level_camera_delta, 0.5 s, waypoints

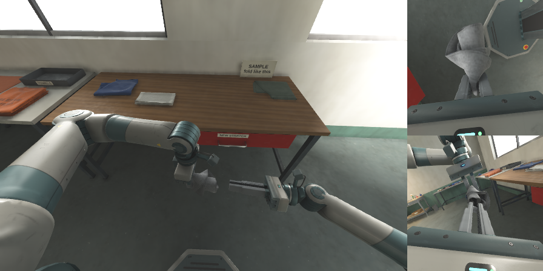R 103 515 245, -98 7 19, 20 49 85, 12. L -52 552 276, 0 100 1, -19 1 -98, 15. Base. Head 2 46. Camera 1446, 0 72 69, 100 0 0

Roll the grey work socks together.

R500500500 L424485526500500500495 B500500500 E501500
